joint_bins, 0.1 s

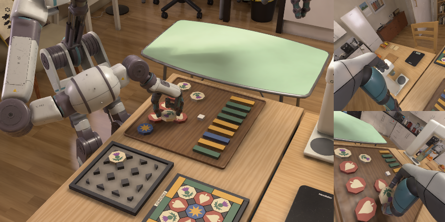R joints 62 38 -65 129 37 -69 23, 491 42 64, 0 1 -100, 58 81 1, 34, tips 21 20 153, 21 94 155, 9 55 79. L joints 93 49 -31 106 58 -105 33, 741 325 499, 0 0 -100, -100 0 0, 119, tips 22 14 152, 30 -130 154, 6 -130 154. Torso joints 464. Camera 1594 -889 1135, -62 52 -59, 65 76 -1

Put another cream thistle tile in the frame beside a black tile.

126 137 132 130 130 132 130 40 128 128 128 128 128 128 128 128 128 128 128 128 128 128 128 128 255 128 128 128 128 128 128 128 128 128 128
